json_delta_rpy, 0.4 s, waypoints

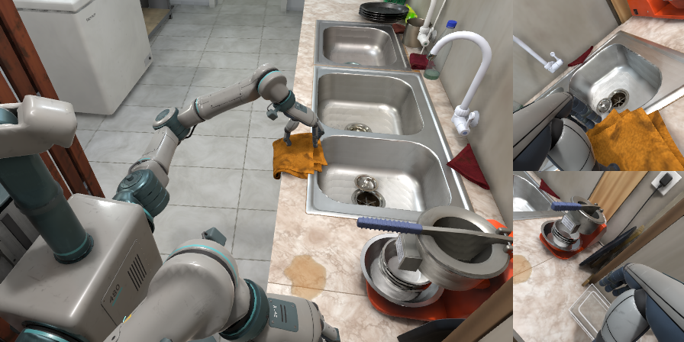R 460 -87 212, 0 0 -100, 97 24 -1, 93, tips 15 -10 122, 21 103 119, 4 105 123, -13 105 119, -28 102 98. L 420 531 61, 0 -1 -100, -98 -19 0, 63, tips 15 -9 122, 21 -87 123, 4 -87 123, -12 -88 120, -28 -88 105. Camera 454 -269 725, -15 69 -71, 98 22 0

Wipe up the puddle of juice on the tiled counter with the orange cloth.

{"right": {"position": {"x": 0.5, "y": -0.1, "z": -0.7}, "rotation": {"roll": -0.2, "pitch": 0.0, "yaw": 0.0}}, "left": {"position": {"x": -0.3, "y": -1.1, "z": -5.1}, "rotation": {"roll": 0.0, "pitch": 0.0, "yaw": 0.1}, "grip": 0.69, "thumb": {"thumb_x": 0.2, "thumb_y": 0.5, "thumb_z": 0.0}, "index": {"index_x": -0.1, "index_y": -0.4, "index_z": 0.2}, "middle": {"middle_x": 0.0, "middle_y": -0.4, "middle_z": 0.0}, "ring": {"ring_x": 0.0, "ring_y": 0.2, "ring_z": 0.0}, "little": {"little_x": 0.0, "little_y": -0.1, "little_z": 0.5}}}
